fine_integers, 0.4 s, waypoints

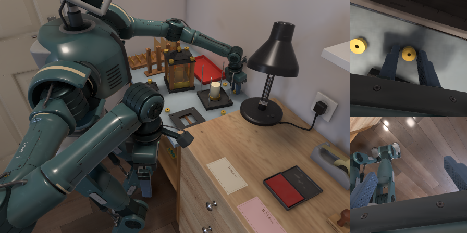R 269 -349 1075, 0 -1 -100, 0 -100 1, 110. L 598 370 801, 16 8 -98, 54 -84 2, 30. Base. Camera 348 -736 1597, -4 75 -67, 100 5 0
26882,-34869,107497,31359,24,-62,11000,59752,37011,80138,-29717,-8707,-2681,3006,0,0,0

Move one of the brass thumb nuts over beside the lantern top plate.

26908,-34870,107463,31415,8,-2,11000,59752,37011,79538,-29834,-8607,-2756,3006,3,-22,0
